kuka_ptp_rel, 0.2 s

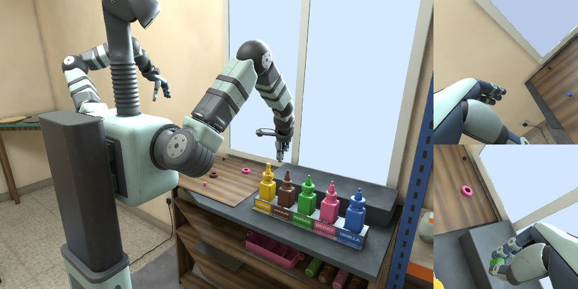R joints 143 10 -3 104 -13 -7 -28, 563 -205 188, 0 0 -100, 92 40 0, 6, tips 12 26 105, 20 43 106, 5 47 105, -8 35 50. L joints 170 54 47 109 81 -17 -35, 441 331 394, 0 0 -100, -99 -17 0, 81, tips 13 10 103, 18 -89 104, 3 -89 105, -11 -90 102. Torso joints 703. Base. Camera -377 -681 593, 72 61 -32, 64 -77 -2

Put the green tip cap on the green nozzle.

R: PTP_REL {A1 4.55, A2 4.10, A3 -5.24, A4 3.32, A5 -2.18, A6 -2.05, A7 -5.42}
R: GRIP(0.0)
R: SET_ring({ring_x 0.0, ring_y 0.0, ring_z 1.1})
